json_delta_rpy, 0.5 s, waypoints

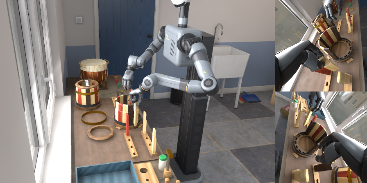R 387 -129 231, 1 2 -100, 62 79 2, 26, tips 17 25 124, 25 68 124, 6 68 124, -13 40 66. L 401 162 240, 1 0 -100, -66 75 -1, 5, tips 16 -36 123, 24 -58 124, 6 -57 124, -13 -42 57. Base. Camera 794 1618 980, -24 -89 -40, -97 25 3

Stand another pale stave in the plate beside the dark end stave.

{"right": {"position": {"x": -31.5, "y": -39.9, "z": -7.1}, "rotation": {"roll": -1.1, "pitch": 0.6, "yaw": -37.9}, "thumb": {"thumb_x": 0.2, "thumb_y": 0.7, "thumb_z": -0.7}, "index": {"index_x": 0.5, "index_y": 0.6, "index_z": 0.0}, "middle": {"middle_x": 0.0, "middle_y": -0.2, "middle_z": 0.0}, "ring": {"ring_x": -0.3, "ring_y": 0.6, "ring_z": -0.7}}, "left": {"position": {"x": -17.2, "y": -80.0, "z": -4.3}, "rotation": {"roll": -0.6, "pitch": 0.2, "yaw": -23.7}, "grip": 0.00, "thumb": {"thumb_x": 5.5, "thumb_y": -35.3, "thumb_z": -17.8}, "index": {"index_x": -2.0, "index_y": 19.9, "index_z": -9.0}, "middle": {"middle_x": 0.0, "middle_y": 17.1, "middle_z": -9.1}, "ring": {"ring_x": 0.2, "ring_y": 0.8, "ring_z": 0.4}}}
